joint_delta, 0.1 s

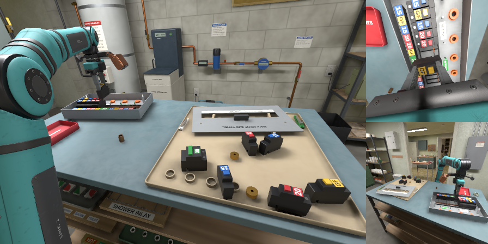R joints -49 18 69 0 93 104, 568 588 1038, 0 0 -100, 82 57 0, 44. Base. Camera 191 -280 1268, 66 57 -49, 63 -78 -6

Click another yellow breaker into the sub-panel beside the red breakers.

R488514495504490531490 B500500500
